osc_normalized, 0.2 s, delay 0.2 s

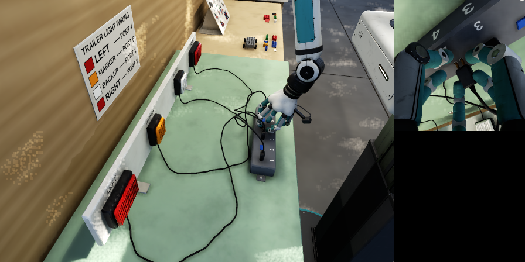R 318 -144 74, 35 0 -94, 94 0 35, 40, tips 0 -27 146, 25 -8 146, 17 23 147, -17 23 147, -26 -8 147. Base. Camera 414 631 705, 16 -72 -67, -98 -22 0

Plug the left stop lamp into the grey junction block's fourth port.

[-0.023, -0.001, -0.001, -0.008, 0.064, 0.001, 0.66, 0.000, 0.000, 0.000, 0.000, 0.000, 0.000, 0.000, 0.000, 0.000, 0.003, -0.006, -0.006, 0.000, 0.000, 0.000, 0.000, 0.000, 0.000]
